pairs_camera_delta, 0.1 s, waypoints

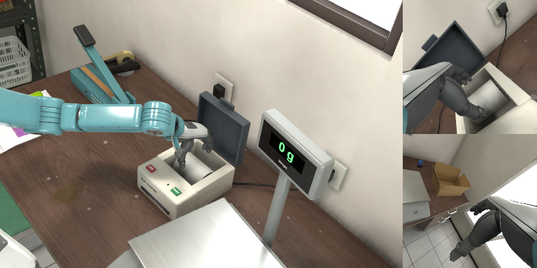R -238 211 625, -8 75 66, 89 36 -30, 96, tips 15 -12 123, 21 106 124, 4 106 125. L -17 59 1304, 0 71 71, -74 48 -47, 74, tips 15 -2 124, 21 -91 126, 4 -91 125. Camera 1016, 8 -75 -66

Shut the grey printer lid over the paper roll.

R: position x=+0 y=+0 z=+0 | L: position x=+6 y=-38 z=-31 rotation rx=+3.2 ry=+2.2 rz=-2.1 grip=+1 thumb thumb_x=+0 thumb_y=+1 thumb_z=+0 index index_x=+0 index_y=+0 index_z=+0 middle middle_x=+0 middle_y=+0 middle_z=+0
